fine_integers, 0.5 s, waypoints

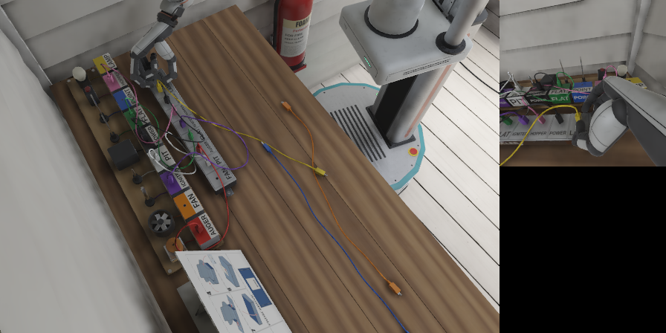R 828 -59 45, 3 67 -75, 100 -4 0, 11, tips 25 42 155, 26 87 157, 9 61 96, -14 59 84, -31 56 77. Base. Camera 834 835 1119, -15 -44 -89, -94 34 0
82770,-5879,4548,-18424,-17605,-7007,1137,2497,4169,15478,2558,8744,15658,937,6128,9627,-1420,5937,8398,-3092,5635,7733,0,0,0

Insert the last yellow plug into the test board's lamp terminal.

78125,-2096,11531,-17396,-18614,-6541,998,2494,4435,15469,2556,8808,15662,851,6198,10497,-1411,5824,9161,-2994,5552,8384,-2,-3,-3
